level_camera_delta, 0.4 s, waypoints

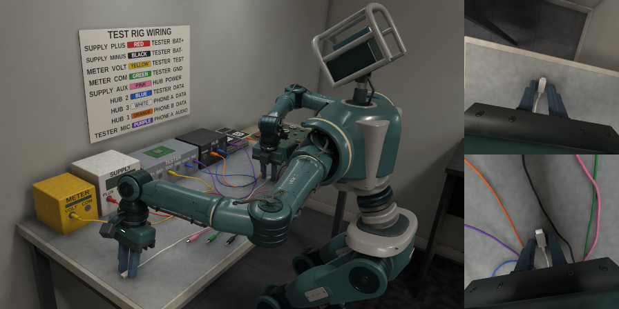R 158 597 1256, 8 98 16, 87 1 -49, 26. L -218 597 723, -11 98 -13, -80 -1 60, 23. Base. Camera 611, 2 38 92, 100 -4 0

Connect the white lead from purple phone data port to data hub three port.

R500500500501500500474 L500500500500500500477 B500500500
